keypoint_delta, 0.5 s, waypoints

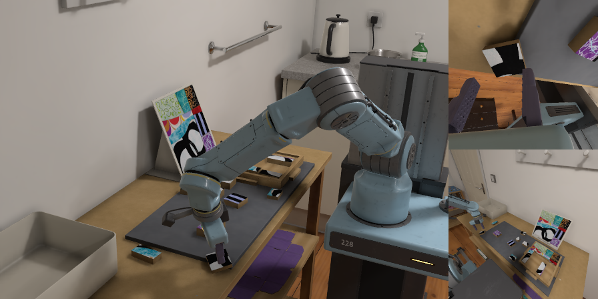R -7 686 1141, 13 95 29, -31 -24 92, 57. Camera 757, 1 37 93, 100 -3 0

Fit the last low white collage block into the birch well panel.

R506536511500500501501499501
